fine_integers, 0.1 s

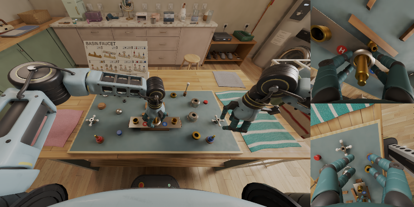R 337 -311 147, 0 0 -100, -98 22 0, 34, tips 19 -25 131, 19 25 131, -19 25 131, -19 -25 131. L 398 -2 62, 0 0 -100, 58 -81 0, 41, tips 19 29 130, 19 -29 131, -19 -28 131, -19 28 131. Base. Head 0 51. Camera 129 -2 537, 63 0 -78, 0 -100 0
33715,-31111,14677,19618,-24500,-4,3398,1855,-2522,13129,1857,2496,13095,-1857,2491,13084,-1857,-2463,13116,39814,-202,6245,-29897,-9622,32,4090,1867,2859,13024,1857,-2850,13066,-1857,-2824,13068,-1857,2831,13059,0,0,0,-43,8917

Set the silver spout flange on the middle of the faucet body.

33717,-31094,14682,19619,-24502,-5,3419,1855,-2498,13146,1857,2545,13080,-1857,2540,13069,-1857,-2473,13156,39818,-99,5895,-29895,-9622,28,2601,1862,1917,12834,1957,-1173,12579,-1757,-1229,12666,-1757,1326,12659,-3,9,1,-46,8916
